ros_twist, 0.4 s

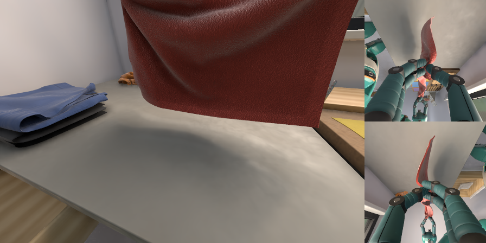R 446 -135 1088, 10 47 -88, -99 9 -6, 0, tips 0 -1 143, 12 1 145, -12 -1 144. L 478 217 1086, 4 -47 -88, 100 -6 8, 0, tips 0 9 145, 12 -6 146, -12 -7 147. Base. Head 14 32. Camera 188 22 979, 83 21 -52, 25 -97 0

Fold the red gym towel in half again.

right_twist: {linear: {x: 0.066, y: 0.005, z: 0.001}, angular: {x: 0.07, y: 0.04, z: 0.01}}
right_gripper: {position: 0.000}
right_thumb: {thumb_x: 0.000, thumb_y: 0.000, thumb_z: 0.000}
right_index: {index_x: 0.000, index_y: 0.000, index_z: 0.000}
right_middle: {middle_x: 0.000, middle_y: 0.000, middle_z: 0.000}
left_twist: {linear: {x: 0.064, y: 0.040, z: 0.000}, angular: {x: -0.07, y: 0.05, z: -0.02}}
left_gripper: {position: 0.000}
left_thumb: {thumb_x: 0.000, thumb_y: 0.000, thumb_z: 0.000}
left_index: {index_x: 0.000, index_y: 0.000, index_z: 0.000}
left_middle: {middle_x: 0.000, middle_y: 0.000, middle_z: 0.000}
cmd_vel: {linear: {x: 0.000, y: 0.000}, angular: {z: 0.000}}
head: {pan: 0.00, tilt: 0.00}
